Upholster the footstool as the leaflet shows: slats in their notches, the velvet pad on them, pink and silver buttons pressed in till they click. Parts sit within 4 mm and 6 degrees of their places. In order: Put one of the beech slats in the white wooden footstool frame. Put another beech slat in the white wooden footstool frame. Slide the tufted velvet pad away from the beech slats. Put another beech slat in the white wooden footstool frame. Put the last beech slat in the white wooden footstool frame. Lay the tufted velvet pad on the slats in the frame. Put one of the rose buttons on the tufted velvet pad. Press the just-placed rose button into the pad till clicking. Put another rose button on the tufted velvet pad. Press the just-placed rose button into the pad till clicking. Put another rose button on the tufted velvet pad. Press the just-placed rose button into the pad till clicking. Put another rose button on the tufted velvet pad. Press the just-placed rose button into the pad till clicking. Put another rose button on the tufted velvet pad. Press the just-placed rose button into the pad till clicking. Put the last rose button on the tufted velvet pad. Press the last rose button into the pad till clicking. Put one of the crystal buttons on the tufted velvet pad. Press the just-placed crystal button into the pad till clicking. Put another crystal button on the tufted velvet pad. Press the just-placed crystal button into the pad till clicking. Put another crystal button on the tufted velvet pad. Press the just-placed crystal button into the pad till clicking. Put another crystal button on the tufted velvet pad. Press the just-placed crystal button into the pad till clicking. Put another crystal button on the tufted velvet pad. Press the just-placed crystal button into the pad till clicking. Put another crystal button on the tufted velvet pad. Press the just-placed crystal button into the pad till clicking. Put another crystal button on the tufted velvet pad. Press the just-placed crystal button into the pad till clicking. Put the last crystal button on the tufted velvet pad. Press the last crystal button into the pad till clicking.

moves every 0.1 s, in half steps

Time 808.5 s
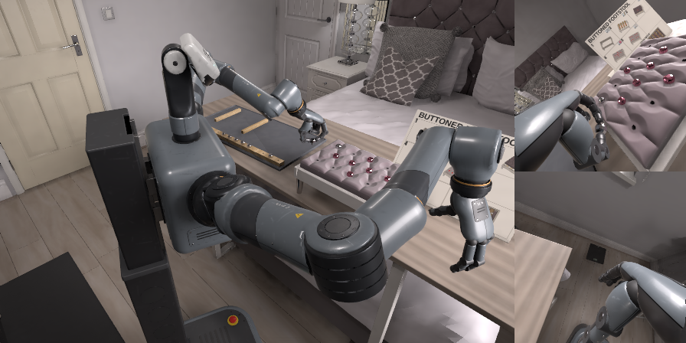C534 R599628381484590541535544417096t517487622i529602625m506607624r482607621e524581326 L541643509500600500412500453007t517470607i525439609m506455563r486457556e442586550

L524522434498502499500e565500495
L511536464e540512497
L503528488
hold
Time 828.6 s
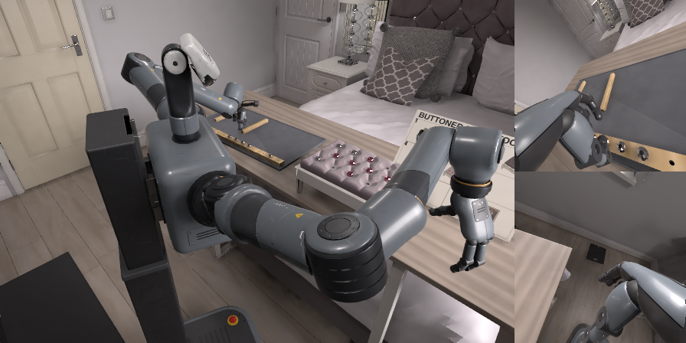C534 R599628381484590541535544417096t517487622i529602625m506607624r482607621e524581326 L472665585500600500499500400015t518475608i526431609m506456575r487460566e393583530

L412528548500488500500e474498471
L421534542
L447542527
L472546513
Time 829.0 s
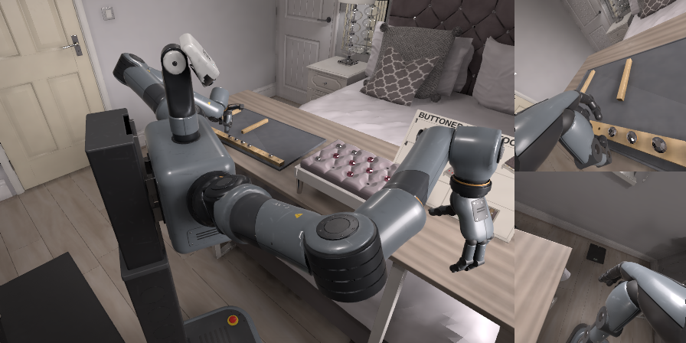C534 R598628381484590541535544417096t517487622i529602625m506607624r482607621e524581326 L458672593500600500503500400015t518475608i526431609m506456575r487460566e389582525

L492530505
L499510502
hold
hold
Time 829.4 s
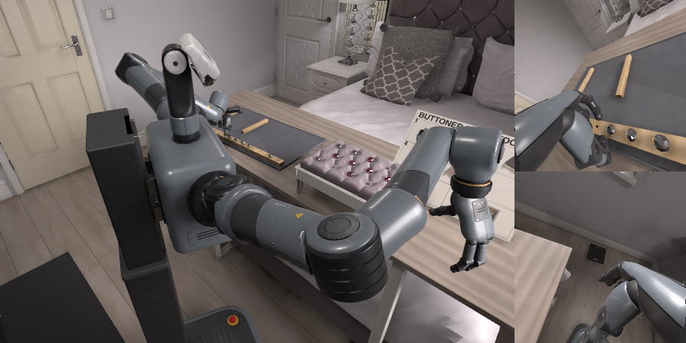C534 R599628381484590541535544417096t517487622i529602625m506607624r482607621e524581326 L457676593500600500503500400015t518475608i526431609m506456575r487460566e390582526

hold
hold
L508514503
L513528506502500501500
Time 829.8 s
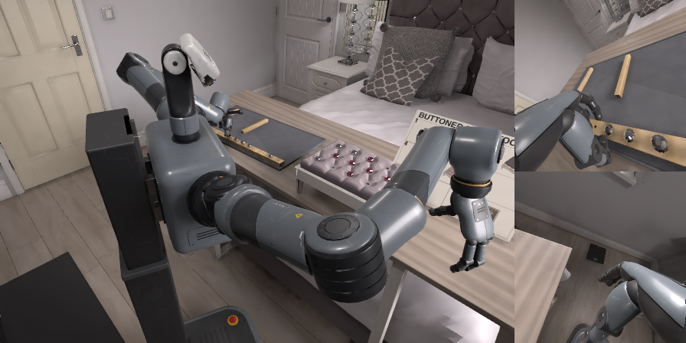C534 R599628381484590541535544417096t517487622i529602625m506607624r482607621e524581326 L458678594500600500503500400015t518475608i526431609m506456575r487460566e391583527

L508532505
L502528501
L498522499
L498516499
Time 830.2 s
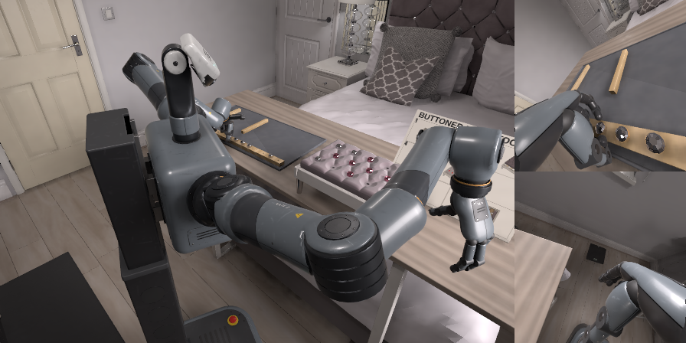C534 R599628381484590541535544417096t517487622i529602625m506607624r482607621e524581326 L458683594499600501503501400015t518475608i526432609m506456575r487460566e394584531

L500508500
hold
Lt499501500i500501500
hold
Lt500498500i500503500
Lt500496500i500505500
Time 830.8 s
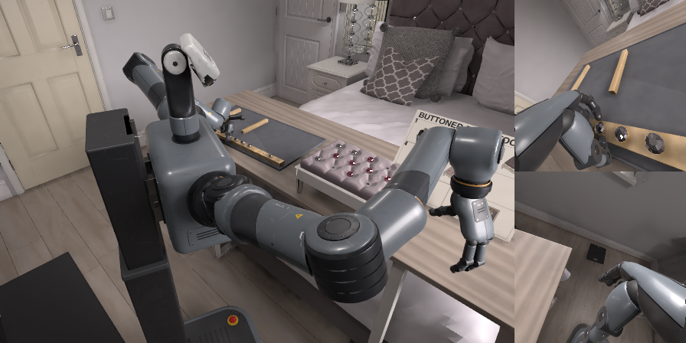C534 R599628381484590541535544417096t517487622i529602625m506607624r482607621e524581326 L458683594500600501503501400014t517475607i526433609m506456575r487460566e395584532

hold
Li500505500
Lt500498500i500499500
hold
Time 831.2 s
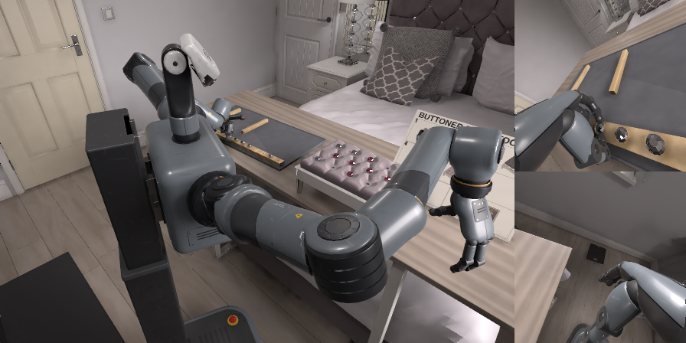C534 R599628381484590541535544417096t517487622i529602625m506607624r482607621e524581326 L458683595500600501503501400009t517472607i526436609m506456575r487460566e395584532

Lt500497500
Lt500497501
hold
Lt500501500i500501500
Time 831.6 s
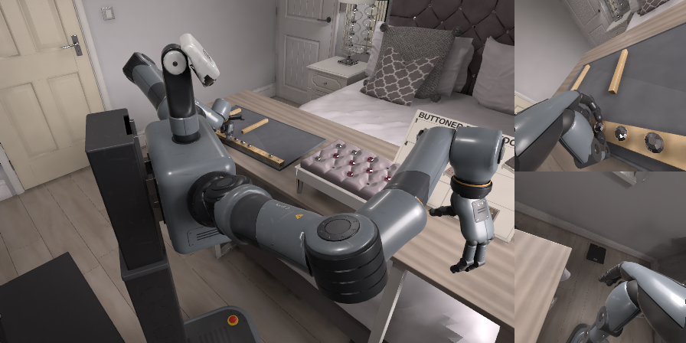C534 R599628381484590541535544417096t517487622i529602625m506607624r482607621e524581326 L458683594500600501503501400008t518469607i526434609m506456575r487460566e395584532

Lt500499499i500504498m500500498r500500499
Lt500496498i499507497m500500497r500500497
L498502499t501494499m500500497
L498486499t501494499m500500497r500500497
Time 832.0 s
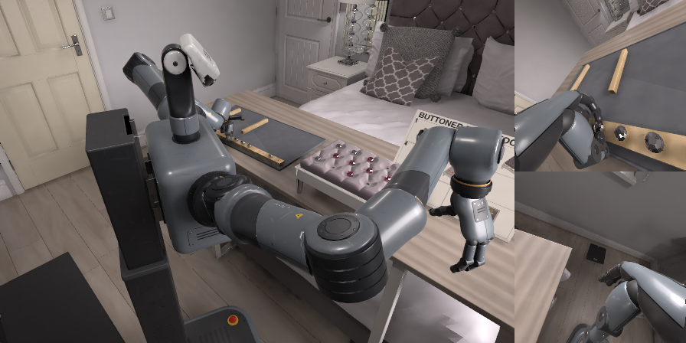C534 R599628381484590541535544417096t517487622i529602625m506607624r482607621e524581326 L458683594499600501503501400006t517469606i525437608m506456572r487460564e395584532

L503468499i500505499m500500497r500500497
L516448494m500500497
L531438482t501494498i500506498m500500497r500500497e485502486
L557442468500502500500i500507497m500500497
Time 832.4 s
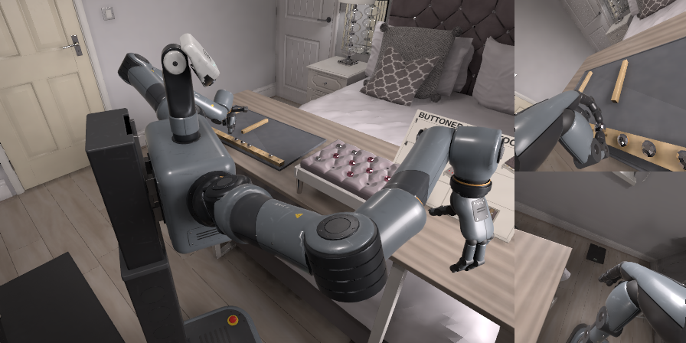C534 R598628381484590541535544417096t517487622i529602625m506607624r482607621e524581326 L463672591500600501503501400005t517468607i525437608m506456568r487459560e392583528

L579454456500506500500m500500497r500499497
L589466451500512500500
L592470450500518500500t501494498m500499497r500499498
L591472447498522499500
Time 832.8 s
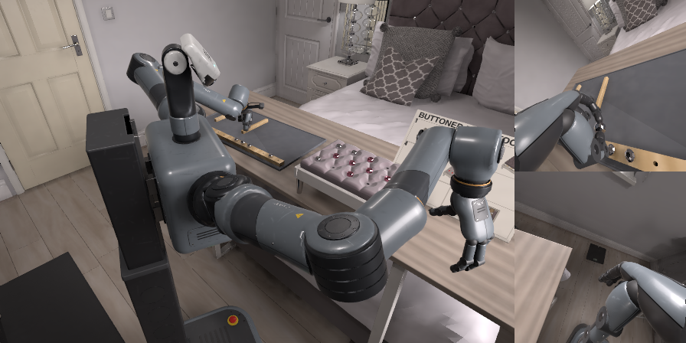C534 R599628381484590541535544417096t517487622i529602625m506607624r482607621e524581326 L483664580500600501492501400006t517468607i525437608m506456564r487458557e396584533

L591474444498526499500
L589474443500528500500r500499499
L587474442500528500500
L585474438500530500500
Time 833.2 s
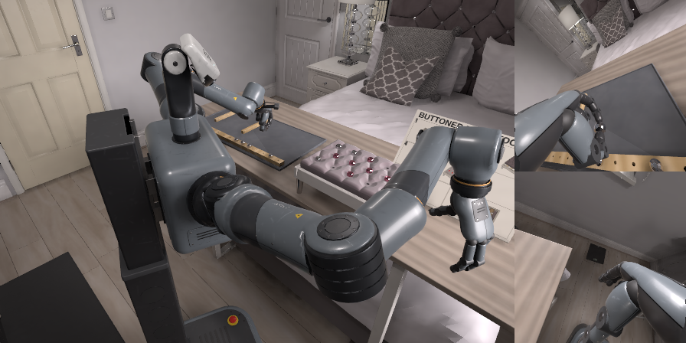C534 R599628381484590541535544417096t517487622i529602625m506607624r482607621e524581326 L502658567500600501471501404006t517468607i525437608m506455563r486457556e405585540

L583474435500530500500
L579474430498532499500
L576474427498532499500
L572474422500532500500
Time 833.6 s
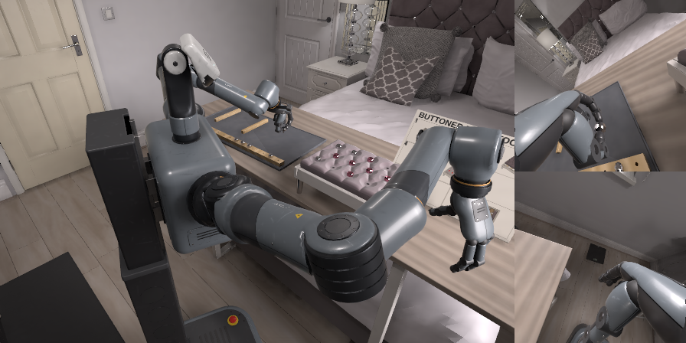C534 R599628381484590541535544417096t517487622i529602625m506607624r482607621e524581326 L517653553500600500451500413006t517468607i525437608m506455563r486457556e416586545

L565476418500532500500
L563476414498534499500e556494513
L558476414498532499500
L554476409500530500500
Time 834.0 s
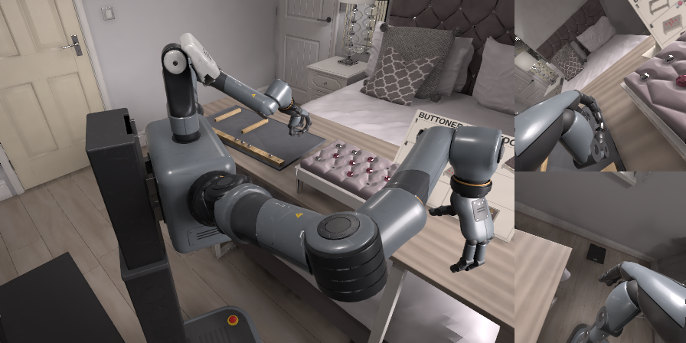C534 R599628381484590541535544417096t517487622i529602625m506607624r482607621e524581326 L532647532500600500429500429006t517468607i525437608m506455563r486457556e429586549

L553480408500530500500
L551480409498528499500
L553480408498526499500e574490496
L551484407498524499500e580488490
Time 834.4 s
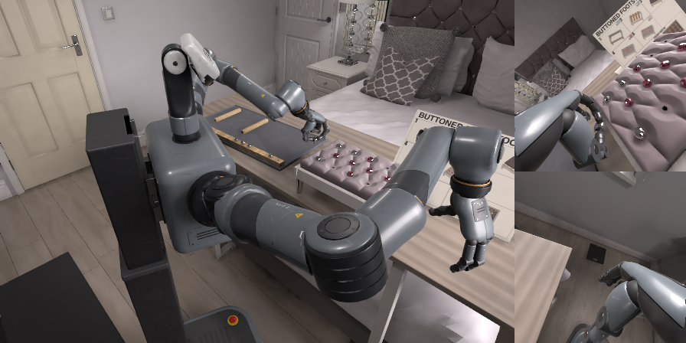C534 R599628381484590541535544417096t517487622i529602625m506607624r482607621e524581326 L544643512500600500416500446006t517468607i525437608m506455563r486457556e445585549

L552488405500522500500e585492486
L551498407500514500500e591498480
L547510416498506499500e587502476
L532524442
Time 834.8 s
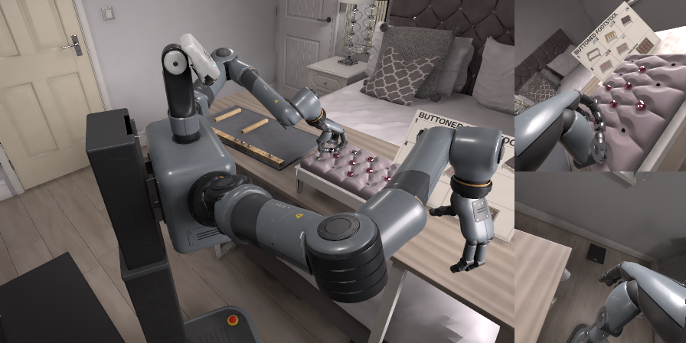C534 R599628381484590541535544417096t517487622i529602625m506607624r482607621e524581326 L554644492499600500411499454006t517468607i525437608m506455563r486457556e464584545

L515536469
L504528491
L500512500
hold
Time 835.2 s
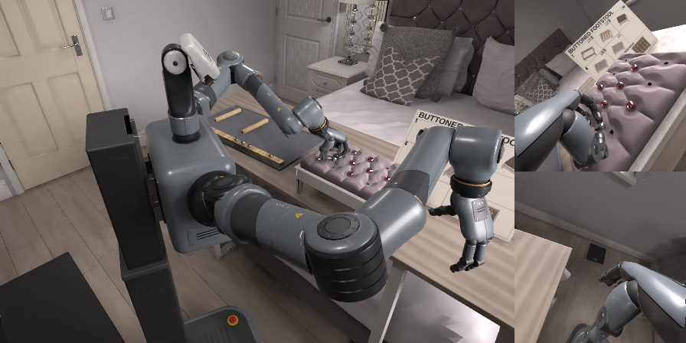C534 R599628381484590541535544417096t517487622i529602625m506607624r482607621e524581326 L555649490500600500412499453006t517468607i525437608m506455563r486457556e470586543

hold
Lt503494498
hold
L498500499500502500500
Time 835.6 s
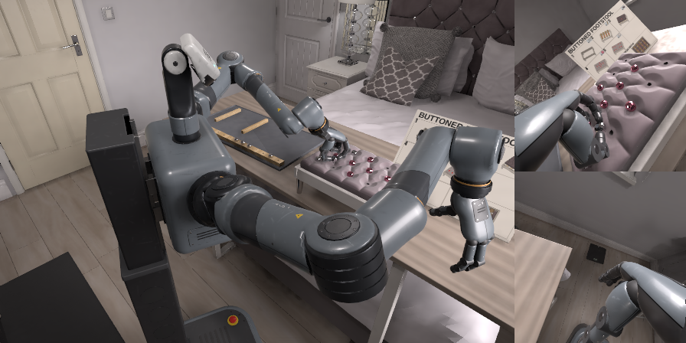C534 R599628381484590541535544417096t517487622i529602625m506607624r482607621e524581326 L556649490500600500412500453006t518468607i525437608m506455563r486457556e470586544

L499502497
L502504494
L503506492501500498500
L502508494
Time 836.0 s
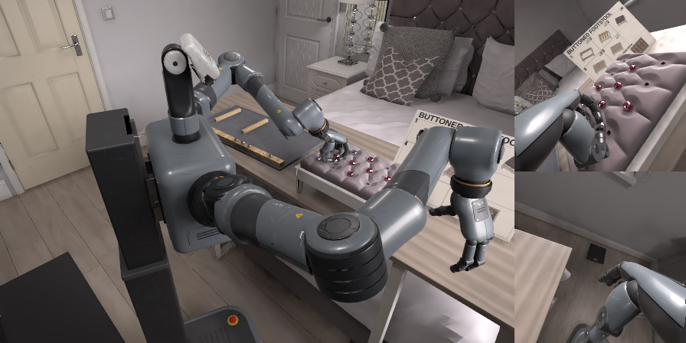C534 R599628381484590541535544417096t517487622i529602625m506607624r482607621e524581326 L556650489500600500411500454006t518469607i525437608m506455563r486457556e470587543

L499510497
L500510500
L500508500
L500506500
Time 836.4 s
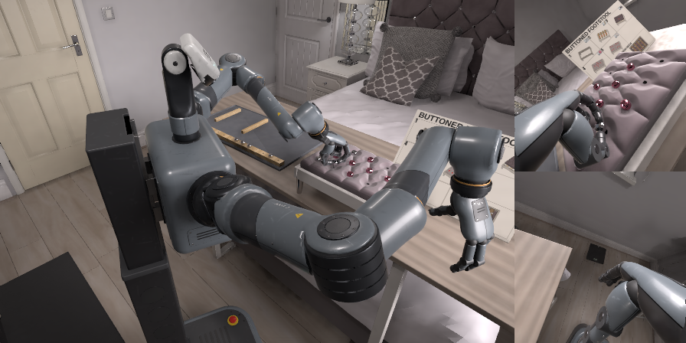C534 R599628381484590541535544417096t517487622i529602625m506607624r482607621e524581326 L556652489500600500411500454006t518469607i525437608m506455563r486457556e471588543

L500508500
L500508500
L499508502
hold
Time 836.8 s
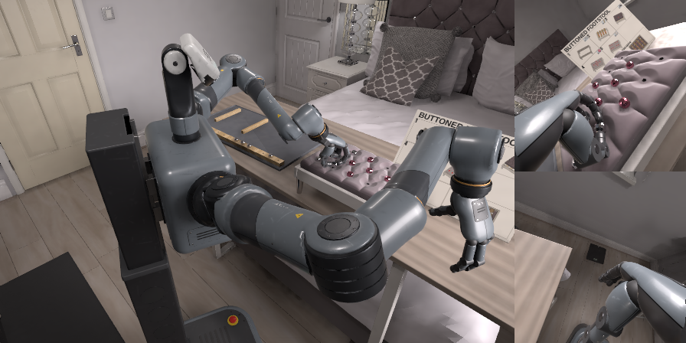C534 R599628381484590541535544417096t517487622i529602625m506607624r482607621e524581326 L556653489500600500411500454006t518469607i525437608m506455563r486457556e472589543

L500502500
hold
hold
L498502499t501494498i500506498
Lt500498499i500503499
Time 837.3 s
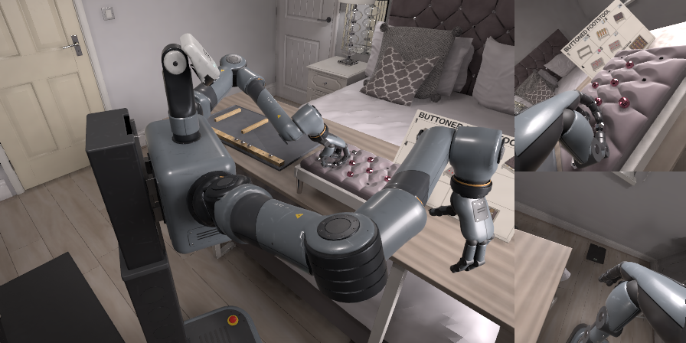C534 R599628381484590541535544417096t517487622i529602625m506607624r482607621e524581326 L556654489500600500411500454006t518468607i525437609m506455563r486457556e472589543

L500504500t500501500i500499500
hold
Lt500502500i500498500
L500498500t500502501i500498500
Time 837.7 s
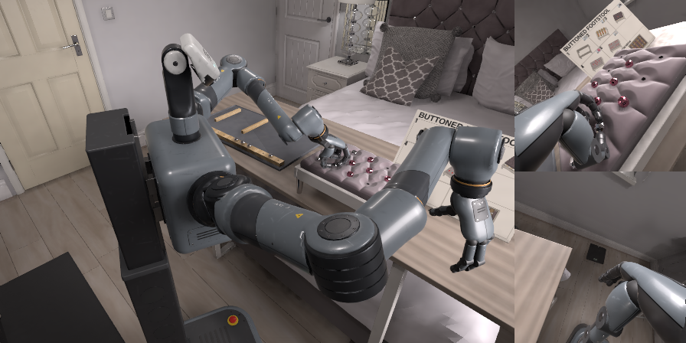C534 R599628381484590541535544417096t517487622i529602625m506607624r482607621e524581326 L556654489500600500411500454009t518470607i526435609m506455563r486457556e472589543

L500488500t500504501i500497499
L502478501t500503500i500498500m500500501r500500501
L508482505t500503499m500501505r500501505
L518492512t500502500m500500506
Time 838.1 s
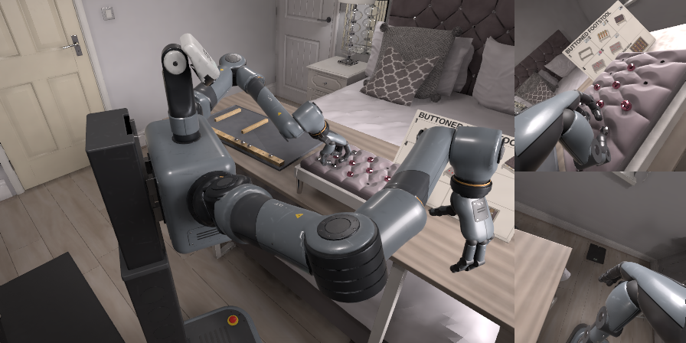C534 R599628381484590541535544417096t517487622i529602625m506607624r482607621e524581326 L557651489500600500411501454013t517474607i526433609m506456565r487458558e471588543

L523500512i500499500m500500506r500501505
L523506512m500500506r500501505e508498495
L513516509m500501505r500501505
L503522502
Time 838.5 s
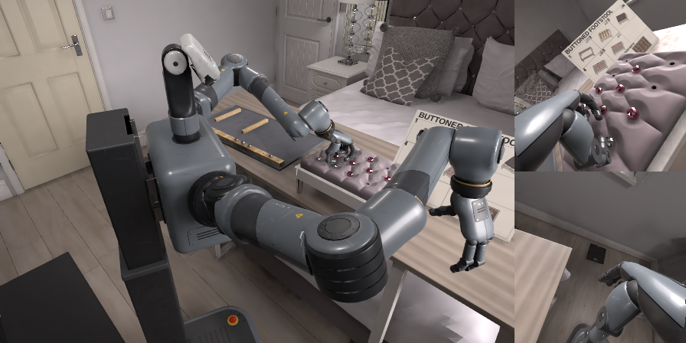C534 R599628381484590541535544417096t517487622i529602625m506607624r482607621e524581326 L561652491501600500411500454015t517475607i526432609m506456573r487459565e473588542

L497522501
Lt500501501
Lt500502502
hold
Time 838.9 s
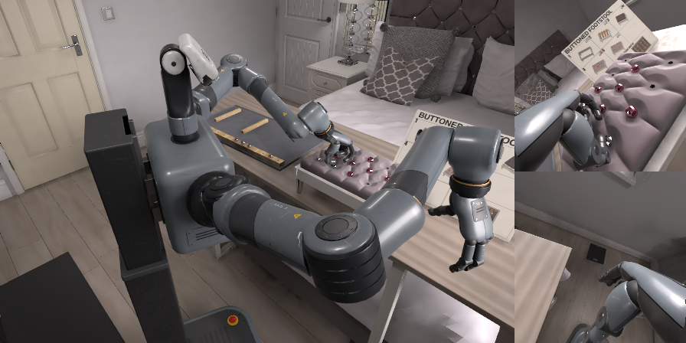C534 R598628381484590541535544417096t517487622i529602625m506607624r482607621e524581326 L561652491501600500411501454014t517474606i526432609m506457574r487459566e473589542

L502514504502500501500t500502503
L501496503t501503503
L497476508t501503503
L482460529t500502502
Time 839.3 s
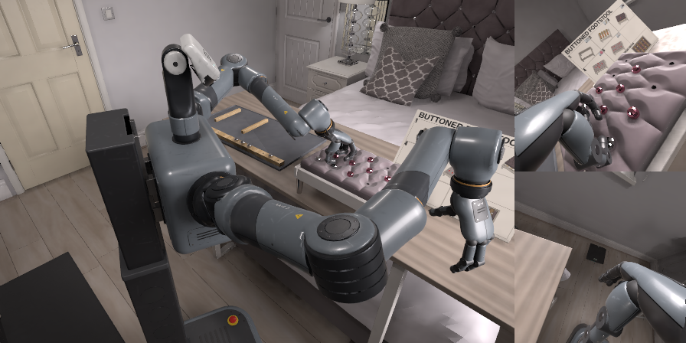C534 R599629381484590541535544417096t517487622i529602625m506607624r482607621e524581326 L561650492500600500411500455016t518477608i526432609m506457574r487459566e472588543

L461456553500498500500t500499499
L445470574500492500500
L438492584500484500500e412490522
L440504590500478500500e410494518
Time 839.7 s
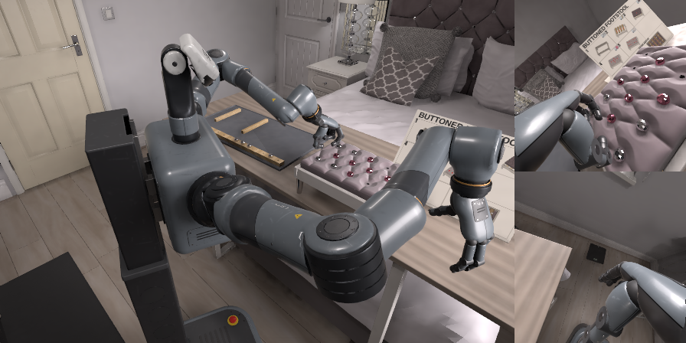C534 R598628381484590541535544417096t517487622i529602625m506607624r482607621e524581326 L550644507500600500414500449015t518476608i526432609m506457574r487459566e455585548

L441510588500474500500e417500511
L439516587501472503500
L436518587501470503500
L436518587500468500500
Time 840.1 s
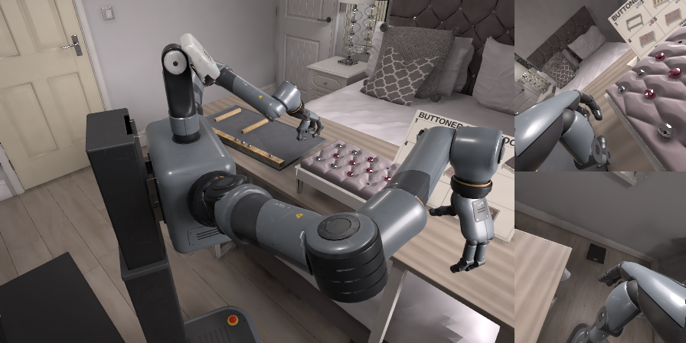C534 R599628381484590541535544417096t517487622i529602625m506607624r482607621e524581326 L537647526500600500427500432015t518476607i526432609m506457574r487459566e437586550

L436520587500468500500
L437522586502468501500
L436522585502466501500
L433522581499466502500
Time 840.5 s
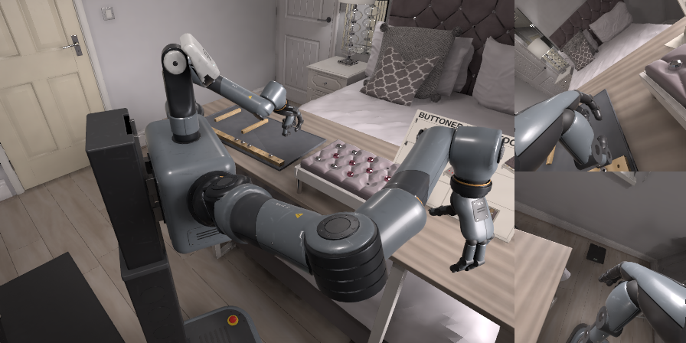C534 R599628381484590541535544417096t517487622i529602625m506607624r482607621e524581326 L523652546500600500446500416015t518476607i526432609m506457574r487459566e422587547

L430522579500466500500
L425522575502466501500
L421522570502468501500
L419522567500468500500
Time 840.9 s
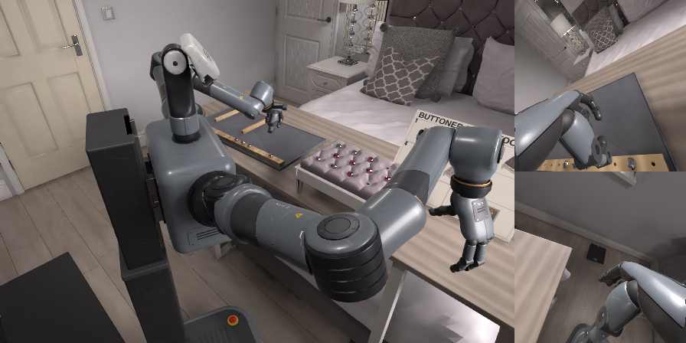C534 R599628381484590541535544417096t517487622i529602625m506607624r482607621e524581326 L507657562500600500469500405015t518476607i526432609m506457574r487459566e410586543

L415522562500470500500e449500472
L411522557500472500500
L409524553499474502500
L406526549501476503500
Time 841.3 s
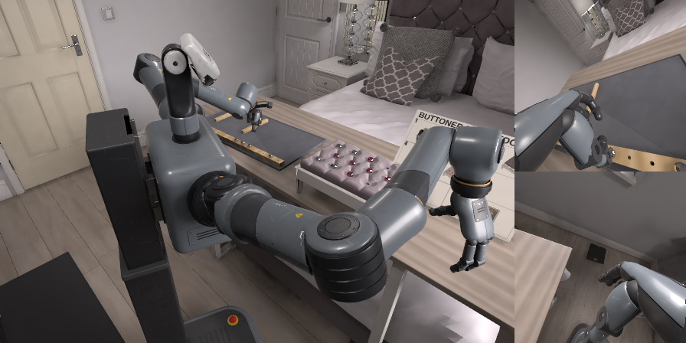C534 R599628381484590541535544417096t517487622i529602625m506607624r482607621e524581326 L487662575500600499491499400015t518476607i526432609m506457574r487459566e399585536

L407526545502478501500
L407530540500486500500
L416536534
L444544521
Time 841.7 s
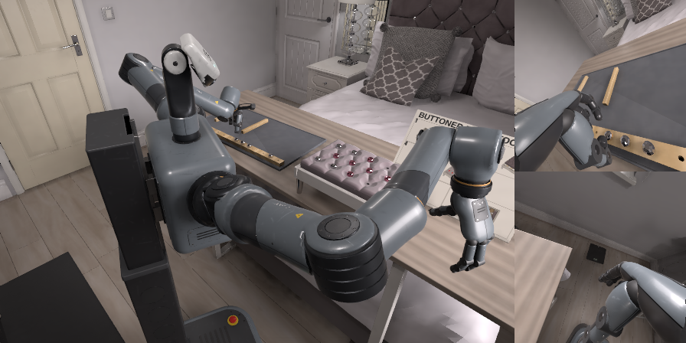C534 R599628381484590541535544417096t517487622i529602625m506607624r482607621e524581326 L468669584500600500501500400015t518476607i526432609m506457574r487459566e391583528

L472546510e502504504
L492530505e505508508
L499510502
L500502500
